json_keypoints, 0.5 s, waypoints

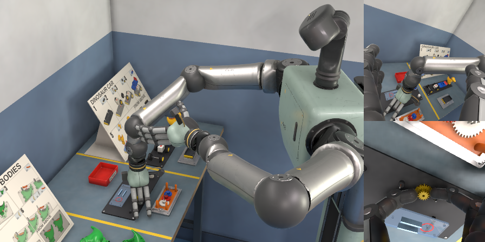R 596 -196 6, 0 1 -100, -17 98 1, 17, tips 0 -19 129, 23 96 134, 0 15 130, -23 97 134. L 515 -34 445, 57 -82 -7, -76 -56 33, 126, tips 0 76 145, 23 -74 147, 0 -74 147, -23 -74 147. Camera 527 1134 1118, -5 -86 -50, -100 5 2
{"right": {"points": [596.8, -197.5, 125.9, 599.4, -214.6, 5.7, 593.0, -178.2, 6.1], "thumb": [0.0, -19.2, 128.6], "index": [23.0, 96.3, 134.3], "middle": [0.0, 15.4, 130.1], "ring": [-23.0, 97.3, 133.9]}, "left": {"points": [446.3, 64.2, 453.2, 459.1, -74.8, 468.8, 570.3, 6.8, 420.6], "thumb": [0.0, 75.7, 144.9], "index": [23.0, -74.1, 146.5], "middle": [0.0, -74.1, 146.5], "ring": [-23.0, -74.1, 146.5]}}

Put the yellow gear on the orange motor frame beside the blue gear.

{"right": {"points": [596.2, -199.4, 150.7, 597.4, -208.9, 30.6, 593.4, -187.5, 30.8], "thumb": [0.0, -16.2, 127.6], "index": [23.0, 89.3, 139.3], "middle": [0.0, 11.6, 128.2], "ring": [-23.0, 91.4, 138.5]}, "left": {"points": [446.8, 63.9, 453.1, 459.5, -75.2, 468.6, 570.8, 6.4, 420.5]}}
